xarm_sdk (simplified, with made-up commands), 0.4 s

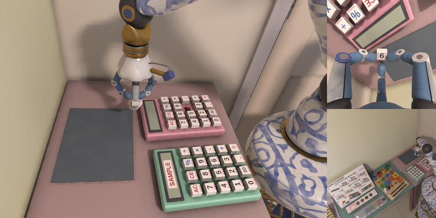R 535 -130 65, -1 0 -100, 86 51 0, 22, tips 0 -20 133, 17 11 133, -14 9 131. Base. Camera 561 385 505, -16 -73 -67, -99 11 11
arm.set_servo_cartesian([535.3, -130.0, 64.7, -179.7, -0.2, 120.9])
arm.set_gripper_position(130)
arm.move_thumb(0.0, -19.6, 132.9)
arm.move_index(17.3, 10.9, 133.3)
arm.move_middle(-14.3, 8.5, 131.2)
base.move(0.0, 0.0, 0.0)

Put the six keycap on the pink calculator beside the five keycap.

arm.set_servo_cartesian([485.1, -131.9, 65.5, -179.3, -0.1, 78.2])
arm.set_gripper_position(109)
arm.move_thumb(0.0, -18.0, 132.0)
arm.move_index(14.9, 8.0, 131.8)
arm.move_middle(-14.1, 8.6, 131.3)
base.move(0.1, -0.1, 0.0)
